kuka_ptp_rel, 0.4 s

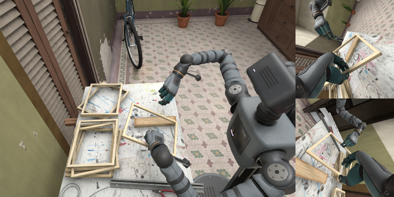R joints 60 99 -43 124 -58 49 113, 396 -249 200, 60 0 -80, 17 98 13, 32, tips 15 24 124, 24 70 126, 6 70 125, -10 40 66, -21 39 60. L joints 55 17 -32 98 75 -85 -55, 466 -31 134, 39 -25 -89, 24 96 -16, 6, tips 15 -36 124, 24 -57 126, 6 -58 126, -10 -42 56, -22 -41 51. Torso joints 689. Camera 481 420 896, -1 -70 -72, -100 4 -2

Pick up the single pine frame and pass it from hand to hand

R: PTP_REL {A1 0.00, A2 -0.02, A3 0.04, A4 0.03, A5 -0.06, A6 0.01, A7 0.08}
L: PTP_REL {A1 1.83, A2 -1.79, A3 -0.76, A4 1.18, A5 -1.72, A6 2.96, A7 -5.64}
L: GRIP(0.0)
L: SET_ring({ring_x 0.4, ring_y -1.7, ring_z -0.6})
L: SET_little({little_x -0.4, little_y -1.0, little_z -0.6})
